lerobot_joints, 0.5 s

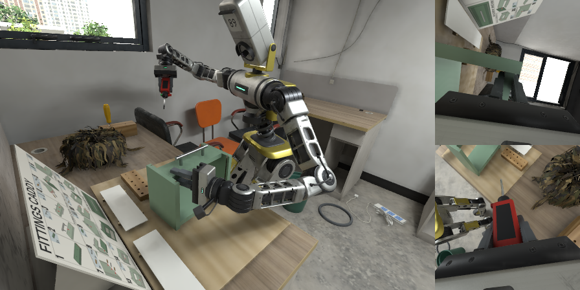R joints 80 79 -55 110 -61 89 -38, 384 -282 301, 13 53 -84, 96 -27 -2, 42. L joints -6 46 9 99 132 -49 8, 472 295 171, 65 -76 0, 0 0 100, 16. Torso joints 355. Base. Camera 587 832 533, -38 -82 -43, -92 39 6
{"right_j1.pos": 79.9, "right_j2.pos": 79.2, "right_j3.pos": -55.2, "right_j4.pos": 109.9, "right_j5.pos": -60.8, "right_j6.pos": 89.2, "right_j7.pos": -37.8, "right_grip.pos": 38, "left_j1.pos": -5.9, "left_j2.pos": 46.5, "left_j3.pos": 8.6, "left_j4.pos": 98.5, "left_j5.pos": 131.8, "left_j6.pos": -49.4, "left_j7.pos": 8.1, "left_grip.pos": 14, "t1.pos": 354.7, "forward.pos": 0.0, "left.pos": 0.0, "turn_left.pos": 0.0}

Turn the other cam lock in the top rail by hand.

{"right_j1.pos": 80.0, "right_j2.pos": 79.1, "right_j3.pos": -55.1, "right_j4.pos": 109.8, "right_j5.pos": -60.7, "right_j6.pos": 89.3, "right_j7.pos": -37.7, "right_grip.pos": 29, "left_j1.pos": -18.3, "left_j2.pos": 46.4, "left_j3.pos": 9.1, "left_j4.pos": 114.4, "left_j5.pos": 121.6, "left_j6.pos": -18.5, "left_j7.pos": 16.1, "left_grip.pos": 0, "t1.pos": 354.3, "forward.pos": 0.0, "left.pos": 0.0, "turn_left.pos": 0.0}
